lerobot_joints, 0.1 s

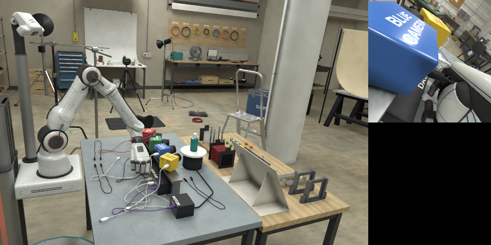R joints -15 25 120 -64 67 123, 519 -21 31, 2 -3 -100, -3 -100 3, 2, tips 24 49 155, 26 81 158, 9 64 89, -14 61 80, -31 60 73. Torso joints 509. Base. Camera 141 -1392 836, 38 87 -31, 92 -38 8
{"j1.pos": -15.3, "j2.pos": 25.2, "j3.pos": 120.1, "j4.pos": -64.2, "j5.pos": 66.7, "j6.pos": 122.7, "grip.pos": 1, "thumb_x.pos": 23.5, "thumb_y.pos": 48.9, "thumb_z.pos": 155.0, "index_x.pos": 25.5, "index_y.pos": 80.7, "index_z.pos": 157.9, "middle_x.pos": 9.2, "middle_y.pos": 63.6, "middle_z.pos": 89.3, "ring_x.pos": -14.2, "ring_y.pos": 60.9, "ring_z.pos": 80.0, "little_x.pos": -31.4, "little_y.pos": 59.7, "little_z.pos": 72.6, "t1.pos": 509.0, "forward.pos": 0.0, "left.pos": 0.0, "turn_left.pos": 0.0}

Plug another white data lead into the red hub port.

{"j1.pos": -15.1, "j2.pos": 25.9, "j3.pos": 118.9, "j4.pos": -64.0, "j5.pos": 67.0, "j6.pos": 121.7, "grip.pos": 0, "thumb_x.pos": 28.0, "thumb_y.pos": 75.3, "thumb_z.pos": 141.0, "index_x.pos": 31.5, "index_y.pos": 54.1, "index_z.pos": 140.6, "middle_x.pos": 9.2, "middle_y.pos": 63.6, "middle_z.pos": 89.2, "ring_x.pos": -14.3, "ring_y.pos": 61.2, "ring_z.pos": 79.7, "little_x.pos": -30.9, "little_y.pos": 59.6, "little_z.pos": 72.5, "t1.pos": 508.9, "forward.pos": 0.1, "left.pos": 0.0, "turn_left.pos": 0.0}
